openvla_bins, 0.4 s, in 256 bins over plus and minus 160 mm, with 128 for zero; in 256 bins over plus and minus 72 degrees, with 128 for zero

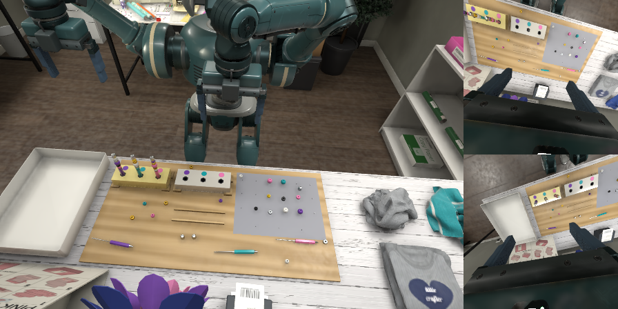R -361 -190 612, -3 64 77, 99 11 -5, 110. L -3 -87 584, -3 63 77, 100 7 -2, 110. Base. Camera 1647, 3 -63 -77

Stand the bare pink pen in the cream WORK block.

93 128 141 123 145 145 255 128 128 128 128 128 128 255 128 128 128
